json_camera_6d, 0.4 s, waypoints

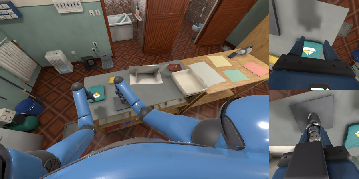R -121 57 859, 0 55 83, -97 21 -14, 37. L -403 110 820, 0 56 83, -96 22 -15, 60. Base. Camera 899, 0 -56 -83
{"right": {"position": [-0.121, 0.057, 0.859], "rotation": [0.250, 0.809, -0.532, -0.968, 0.206, -0.141], "gripper": 0.037}, "left": {"position": [-0.403, 0.110, 0.820], "rotation": [0.266, 0.800, -0.538, -0.964, 0.221, -0.148], "gripper": 0.060}, "base": [0.000, 0.000, 0.000]}

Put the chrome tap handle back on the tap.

{"right": {"position": [-0.120, 0.066, 0.870], "rotation": [0.251, 0.801, -0.544, -0.968, 0.209, -0.139], "gripper": 0.028}, "left": {"position": [-0.405, 0.108, 0.825], "rotation": [0.266, 0.798, -0.540, -0.964, 0.221, -0.148], "gripper": 0.060}, "base": [0.000, 0.000, 0.000]}
